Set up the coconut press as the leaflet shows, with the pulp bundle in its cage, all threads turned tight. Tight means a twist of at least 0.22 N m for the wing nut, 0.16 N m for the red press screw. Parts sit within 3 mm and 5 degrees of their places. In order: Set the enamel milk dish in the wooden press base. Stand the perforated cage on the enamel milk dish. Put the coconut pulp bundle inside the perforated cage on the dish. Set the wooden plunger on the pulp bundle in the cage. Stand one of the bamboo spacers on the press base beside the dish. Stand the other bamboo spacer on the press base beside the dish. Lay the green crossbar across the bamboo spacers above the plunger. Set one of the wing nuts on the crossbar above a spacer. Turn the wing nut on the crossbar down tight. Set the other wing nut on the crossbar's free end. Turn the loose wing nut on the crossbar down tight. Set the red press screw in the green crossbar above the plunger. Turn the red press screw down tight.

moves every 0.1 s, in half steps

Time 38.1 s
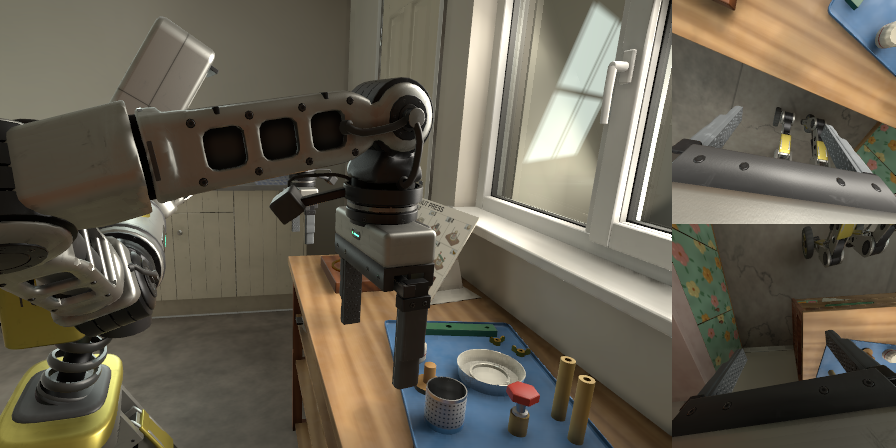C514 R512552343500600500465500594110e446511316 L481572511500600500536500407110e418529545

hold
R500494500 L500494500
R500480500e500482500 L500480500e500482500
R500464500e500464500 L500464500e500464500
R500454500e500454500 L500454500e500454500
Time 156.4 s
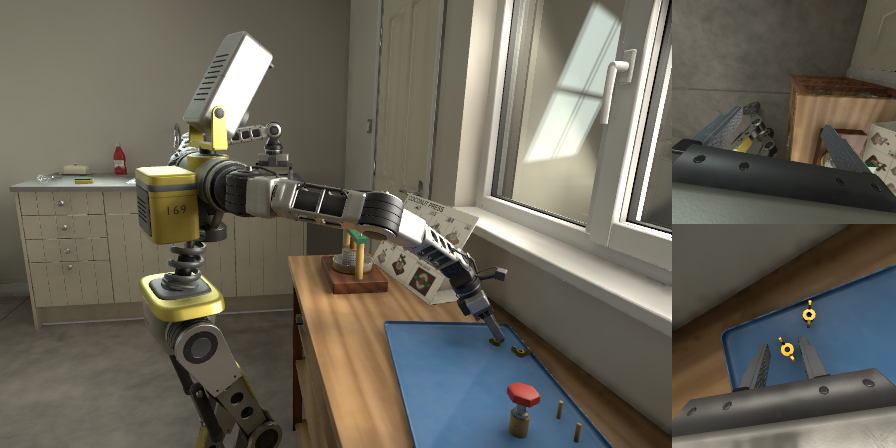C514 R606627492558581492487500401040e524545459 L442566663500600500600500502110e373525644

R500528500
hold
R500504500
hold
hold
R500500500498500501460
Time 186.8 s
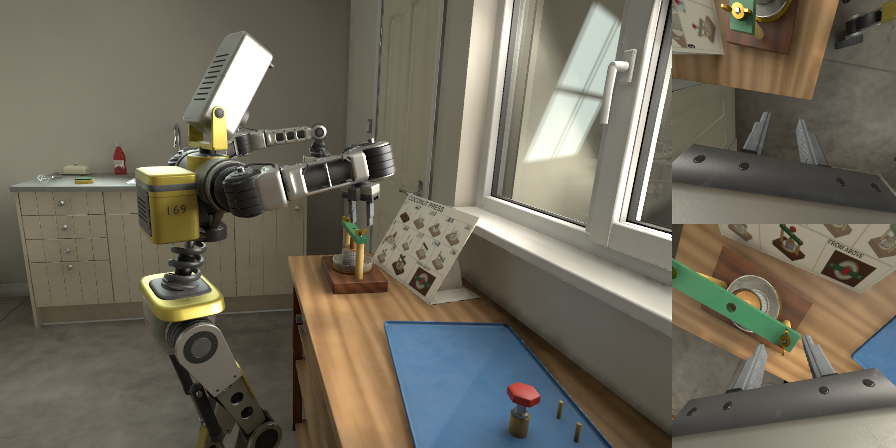C514 R523578577506599508581500441050e523522500 L485566653500600500401500487037e414522641

R499502498483498514500 L502500499
hold
R500500500498500501500
hold
R500500500500500500500
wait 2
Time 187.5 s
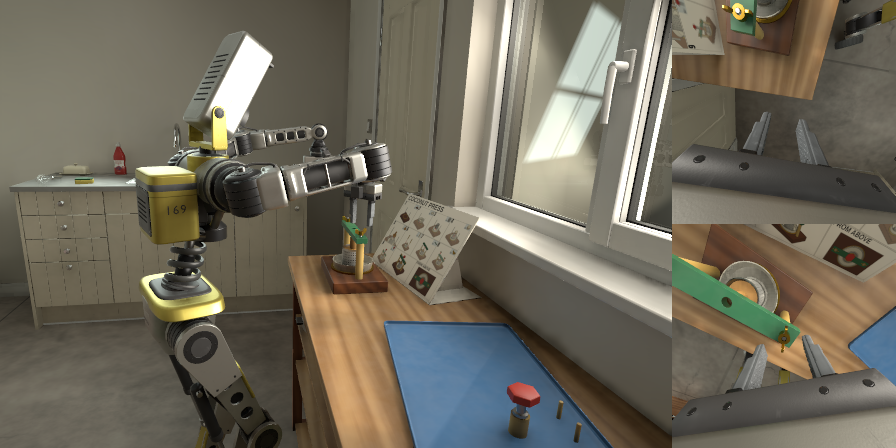C514 R522578577500600500582500442050e522523504 L485566653500600500401500487037e415522641

R500518500500506500500
R500534500500512500500e501508502
R502538499499510498500 L500500500
R500532500
R500520500
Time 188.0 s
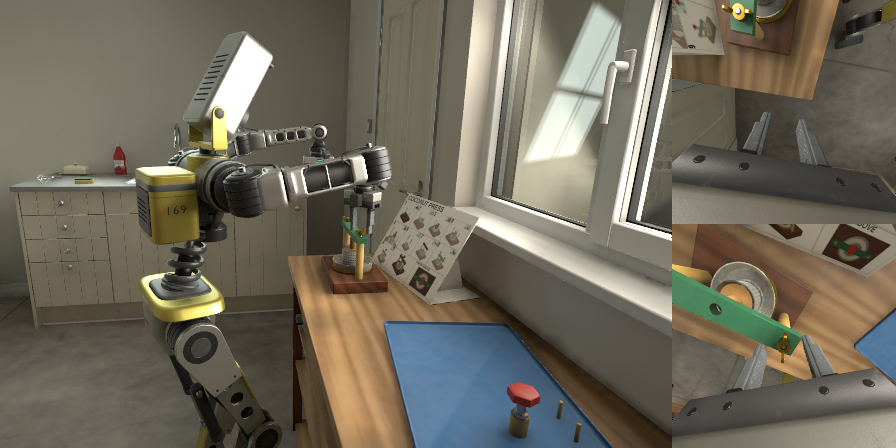C514 R523585576500600500578500437050e523525505 L485566653500600500401500487037e415522641

hold
hold
hold
R512498498
R526496500
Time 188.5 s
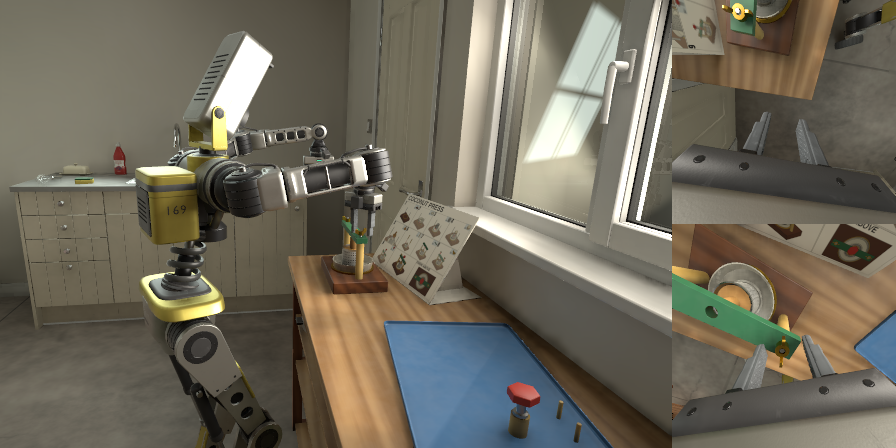C514 R524586576500600500578500437050e523525504 L485566653500600500401500487037e415522641

R545496508500502500500
R554500510500504500500
R546502484500504500500
R528502452500504500500e514496453
R495500435500506500500e516488434
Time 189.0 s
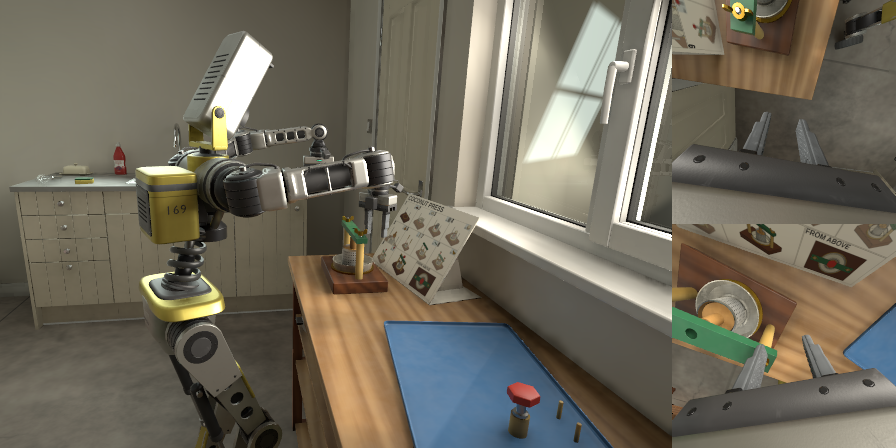C514 R534586571500600500576500435050e524527502 L485566653500600500401500487037e415522641

R463500437500506500500e513488436
R443500466500504500500e506492462
R439498500500504500500e499494498
R456500538498504501500e491496537
R483500559498504501500
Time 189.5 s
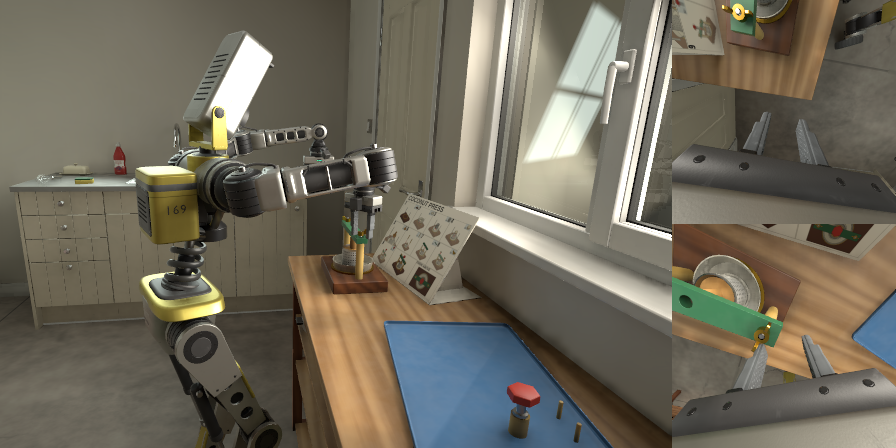C514 R522586570500600500573500431050e525524496 L485566653500600500401500487037e415522641

R520500561500504500500
R549500545500504500500
R563502511501504502500
R555502476500504500500
R526500446502506499500e515492448
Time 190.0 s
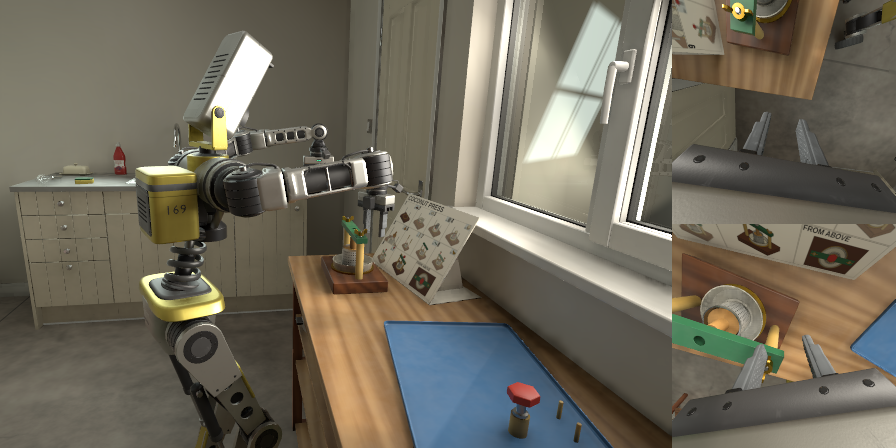C514 R534586574500600500570500428050e523527504 L485566653500600500401500487037e415522641

R492500435502506499500
R456500445500504500500
R437500469497504500500
R439500507497504500500
R458500541500504500500
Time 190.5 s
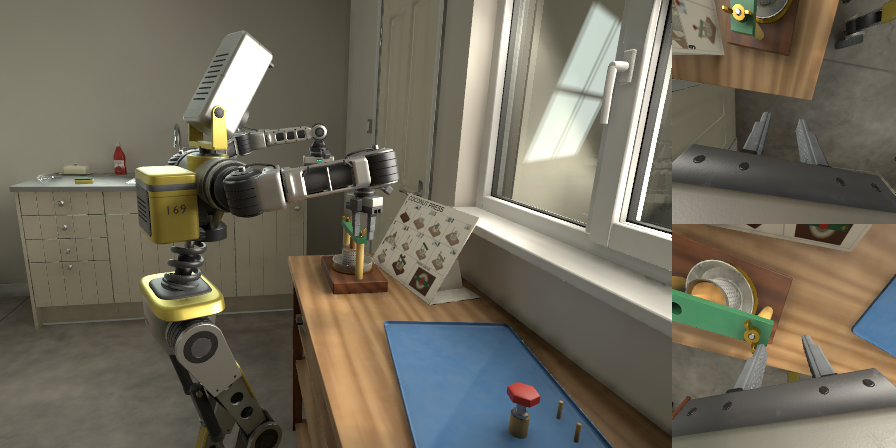C514 R523586567501600500566499425049e525525494 L485566653500600500401500487037e415522641

R493502559501504502500e486496557
R527502560501504502500e485502558
R555500538500504500500
R565500507500504500500
R548500470500506500500
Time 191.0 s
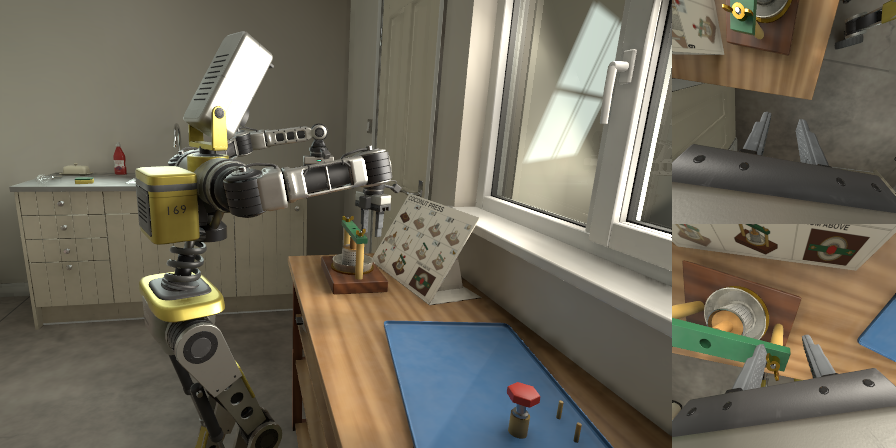C514 R532586576500600500563500423050e523526505 L485566653500600500401500487037e415522641

R520500445
R484500438502504499500
R452500449500506500500e509488447
R437500479e501486482
R437500511497504500500
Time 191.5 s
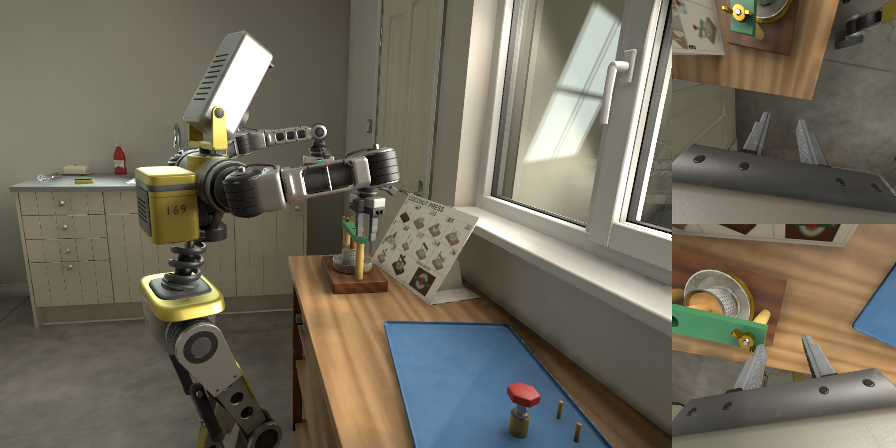C514 R524586565500600500560500420050e526524492 L485566653500600500401500487037e415522641

R465502543500504500500
R497500561500504500500
R534500555500504500500
R557502536500504500500
R563502499500504500500e500502500
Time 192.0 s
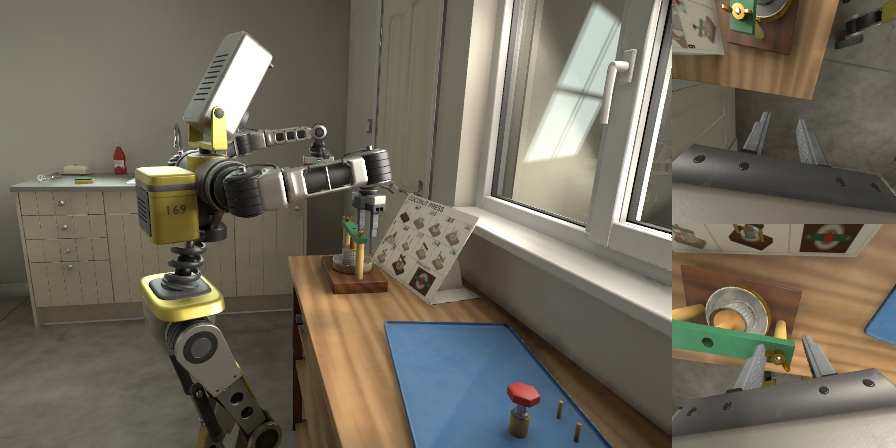C514 R527587576500600500557500418050e523526504 L485566653500600500401500487037e415522641

R548500464501504502500
R514500443502506499500
R479500438
R447500456500504500500
R432500485498504501500
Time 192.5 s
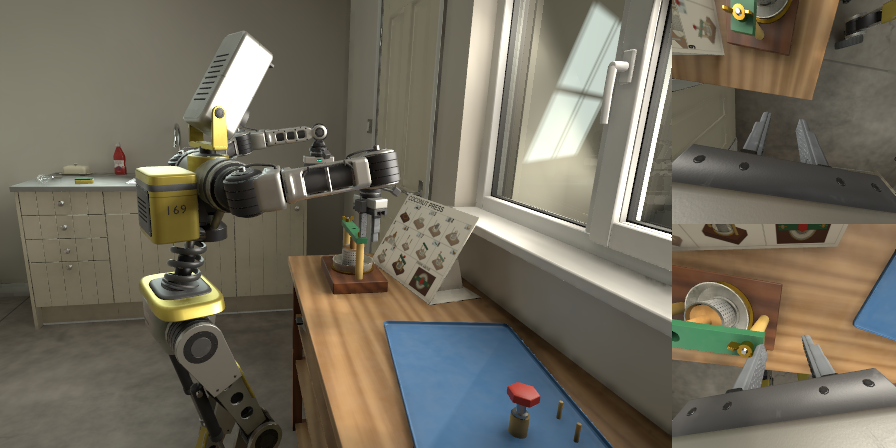C514 R528587564500600501553500415050e526525492 L485566653500600500401500487037e415522641

R443500522498504501500e494492525
R467500549498504501500e489494550
R509502557500504500500e488502553
R540502550500504500500e489508547
R525502531 L500500500
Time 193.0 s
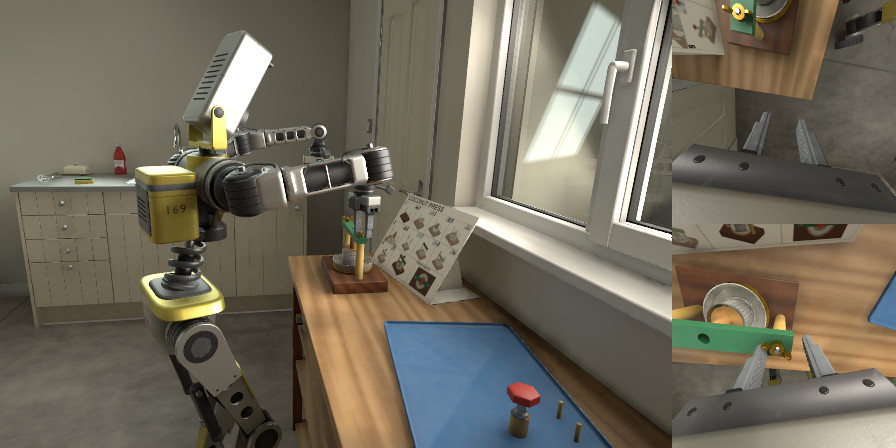C514 R525587575500600500549500413050e523525503 L485566653500600500401501487037e415522641

R492504516
R484504505
R493502501
hold
R500500500
R500498500500500500460
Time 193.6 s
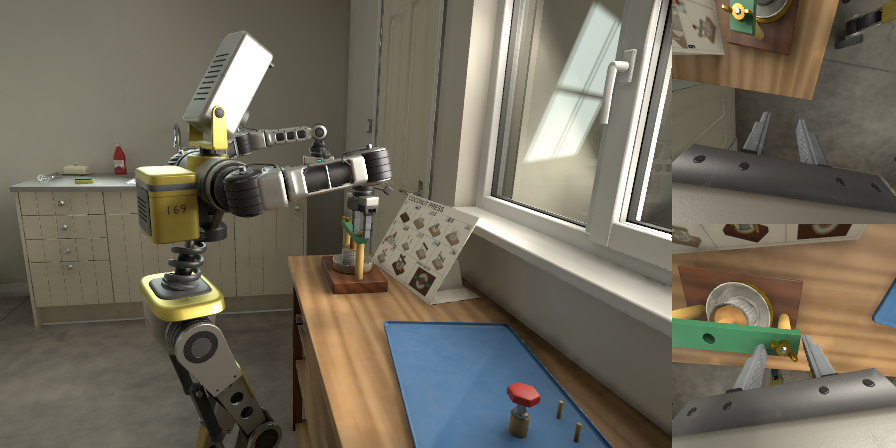C514 R523588576500600500549500413050e523525505 L485566653500600500401500487037e415522641

R500498500500500500460
R500500500500500500468
hold
R500500500500506500500
R500500500500530500500
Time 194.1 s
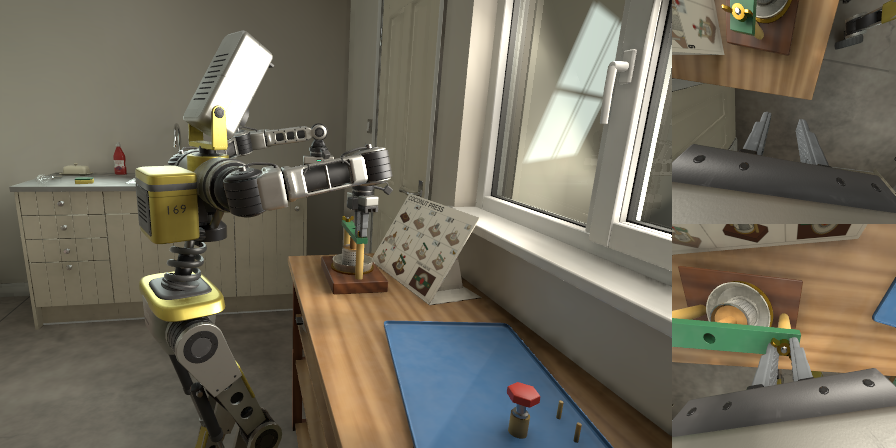C514 R523587576500600500548500412018e523525505 L485566653500600500401500487037e414522641

R500500500500558500500
R500500500500582500500e497488500
R500500500500594500500
R500500500500586500500
R500500500500568500500
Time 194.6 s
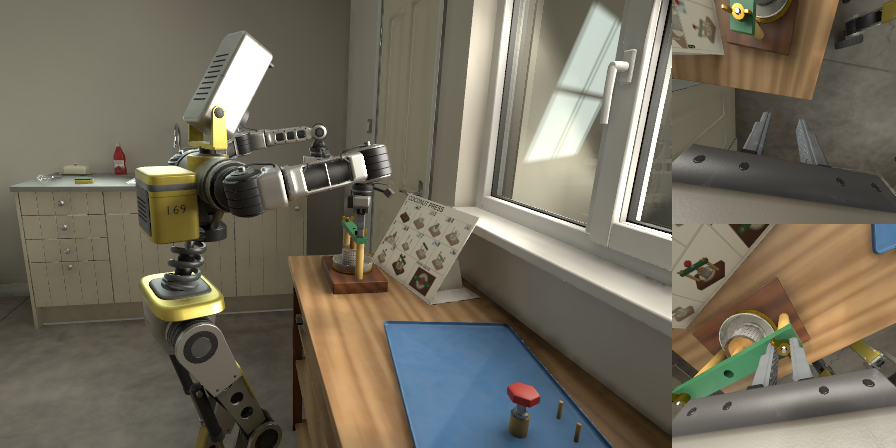C514 R523587576500600500481500402018e522523505 L485566653500600500401500487037e414522641

R500500500500540500500
hold
hold
R500500500500504500540 L500500500501500502514
R500500500500504500540
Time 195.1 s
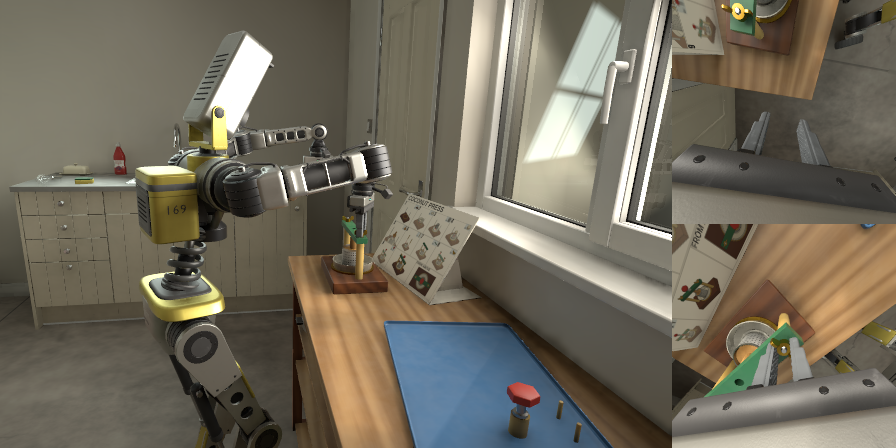C514 R523587576500600500466500406018e522523505 L485566653500600500401500487039e415522641

R500500500500504500540
R500500500500502500518
hold
hold
R500498500
R500486500
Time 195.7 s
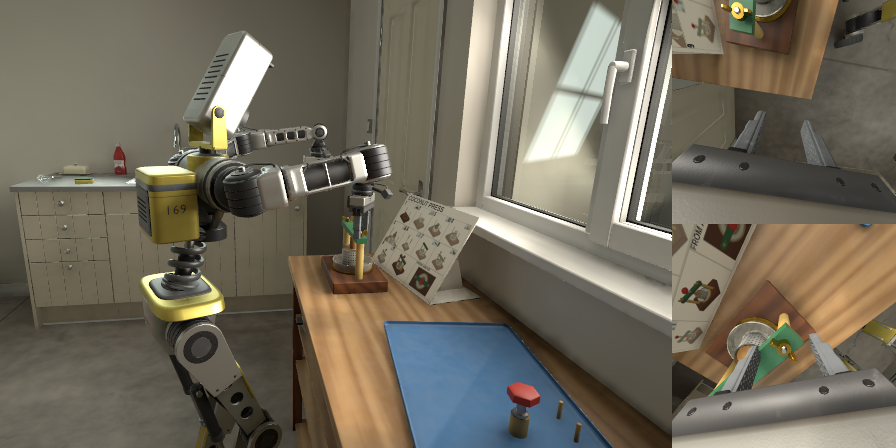C514 R523587576500600500464500407069e522523505 L485566653500600501401500487051e415522640

R500470500
R503456495e495472494
R508450484499502498500
R518456455496510498500
R529468424493516501500
